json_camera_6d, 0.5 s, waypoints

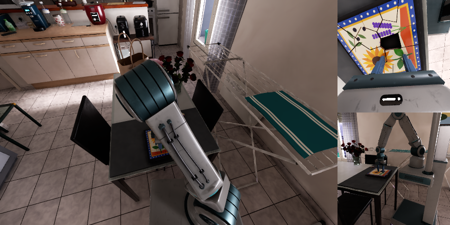R -50 180 761, 0 67 74, 5 74 -67, 50. Base. Camera 1490, 0 -68 -74
{"arm": {"position": [-0.050, 0.180, 0.761], "rotation": [0.999, -0.036, 0.033, 0.049, 0.737, -0.674], "gripper": 0.050}, "base": [0.000, 0.000, 0.000]}

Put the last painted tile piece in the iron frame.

{"arm": {"position": [-0.004, 0.106, 0.801], "rotation": [0.918, -0.292, 0.267, 0.396, 0.679, -0.618], "gripper": 0.064}, "base": [0.000, 0.000, 0.000]}
